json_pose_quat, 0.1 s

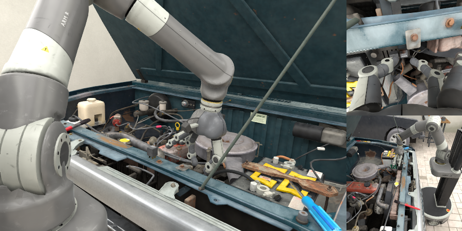R 525 -32 905, 2 11 -99, 17 98 11, 31, tips 0 -28 176, 30 125 157, 0 26 178, -30 125 157. Camera -61 -403 1228, 74 62 -25, 65 -76 4
{"arm": {"position": [0.525, -0.032, 0.905], "rotation": [0.006, 0.086, 0.995, 0.057], "gripper": 0.031, "thumb": [0.000, -0.028, 0.176], "index": [0.030, 0.125, 0.157], "middle": [0.000, 0.026, 0.178], "ring": [-0.030, 0.125, 0.157]}}

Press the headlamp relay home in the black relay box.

{"arm": {"position": [0.525, -0.033, 0.905], "rotation": [0.004, 0.086, 0.994, 0.061], "ring": [-0.030, 0.124, 0.157]}}
